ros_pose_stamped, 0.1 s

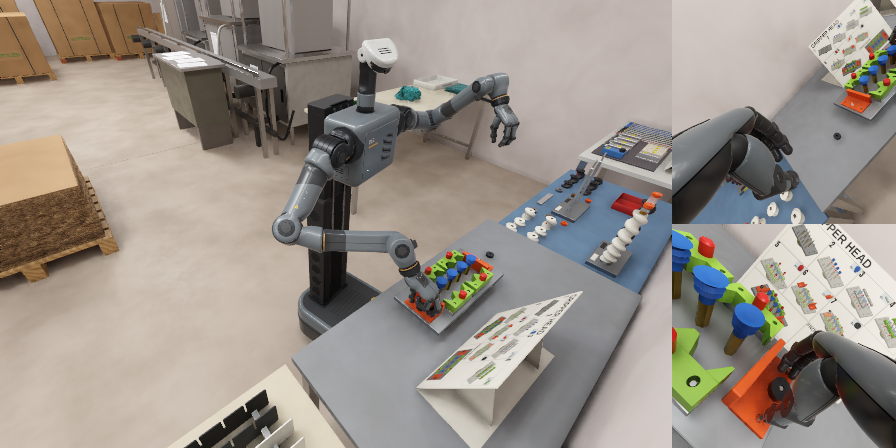R 510 -287 89, 0 0 -100, 100 -2 0, 47, tips 16 13 125, 26 76 124, 6 77 123, -13 40 63. L 447 380 411, 1 0 -100, -91 42 -1, 22, tips 17 -27 124, 25 -66 125, 6 -66 124, -13 -40 67. Base. Camera 681 -970 898, -49 63 -61, 78 63 2
right_pose: {position: {x: 0.5104, y: -0.2869, z: 0.0887}, orientation: {x: -0.715, y: -0.700, z: -0.001, w: 0.001}}
right_gripper: {position: 0.0472}
right_thumb: {thumb_x: 0.0164, thumb_y: 0.0128, thumb_z: 0.1254}
right_index: {index_x: 0.0262, index_y: 0.0760, index_z: 0.1242}
right_middle: {middle_x: 0.0056, middle_y: 0.0769, middle_z: 0.1232}
right_ring: {ring_x: -0.0132, ring_y: 0.0403, ring_z: 0.0633}
left_pose: {position: {x: 0.4467, y: 0.3797, z: 0.4106}, orientation: {x: -0.538, y: 0.843, z: -0.002, w: 0.002}}
left_gripper: {position: 0.0222}
left_thumb: {thumb_x: 0.0169, thumb_y: -0.0273, thumb_z: 0.1236}
left_index: {index_x: 0.0252, index_y: -0.0659, index_z: 0.1250}
left_middle: {middle_x: 0.0056, middle_y: -0.0661, middle_z: 0.1244}
left_ring: {ring_x: -0.0131, ring_y: -0.0402, ring_z: 0.0666}
base: {forward: 0.0000, left: 0.0000, turn_left: 0.000}

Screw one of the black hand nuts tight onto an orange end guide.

right_pose: {position: {x: 0.5120, y: -0.2869, z: 0.0876}, orientation: {x: -0.657, y: -0.753, z: -0.005, w: 0.001}}
right_gripper: {position: 0.0353}
right_thumb: {thumb_x: 0.0176, thumb_y: 0.0208, thumb_z: 0.1235}
right_index: {index_x: 0.0264, index_y: 0.0727, index_z: 0.1237}
right_middle: {middle_x: 0.0056, middle_y: 0.0719, middle_z: 0.1232}
right_ring: {ring_x: -0.0132, ring_y: 0.0403, ring_z: 0.0609}
left_pose: {position: {x: 0.4477, y: 0.3796, z: 0.4102}, orientation: {x: -0.538, y: 0.843, z: -0.002, w: 0.001}}
left_gripper: {position: 0.0224}
left_thumb: {thumb_x: 0.0168, thumb_y: -0.0274, thumb_z: 0.1235}
left_index: {index_x: 0.0254, index_y: -0.0658, index_z: 0.1249}
left_middle: {middle_x: 0.0056, middle_y: -0.0663, middle_z: 0.1245}
left_ring: {ring_x: -0.0133, ring_y: -0.0402, ring_z: 0.0667}
base: {forward: 0.0001, left: 0.0000, turn_left: 0.000}
